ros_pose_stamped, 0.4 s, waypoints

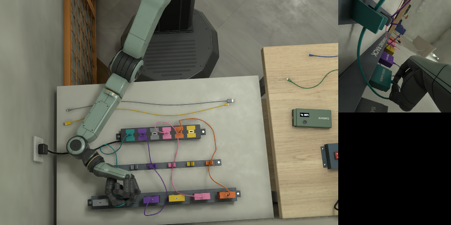R 872 -200 972, 99 16 -2, -15 97 19, 0, tips 22 47 128, 26 64 131, 8 54 76, -14 52 67. Base. Camera 818 -55 2269, -20 1 -98, 5 100 0
pose: {position: {x: 0.8723, y: -0.2004, z: 0.9721}, orientation: {x: 0.011, y: 0.712, z: 0.123, w: 0.691}}
gripper: {position: 0.0000}
thumb: {thumb_x: 0.0217, thumb_y: 0.0469, thumb_z: 0.1279}
index: {index_x: 0.0256, index_y: 0.0642, index_z: 0.1308}
middle: {middle_x: 0.0080, middle_y: 0.0538, middle_z: 0.0756}
ring: {ring_x: -0.0139, ring_y: 0.0522, ring_z: 0.0671}
base: {forward: 0.0000, left: 0.0000, turn_left: 0.000}

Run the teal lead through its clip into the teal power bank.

pose: {position: {x: 0.8724, y: -0.2005, z: 0.9689}, orientation: {x: 0.011, y: 0.714, z: 0.123, w: 0.689}}
thumb: {thumb_x: 0.0239, thumb_y: 0.0552, thumb_z: 0.1244}
index: {index_x: 0.0268, index_y: 0.0551, index_z: 0.1261}
middle: {middle_x: 0.0080, middle_y: 0.0535, middle_z: 0.0760}
ring: {ring_x: -0.0138, ring_y: 0.0522, ring_z: 0.0672}
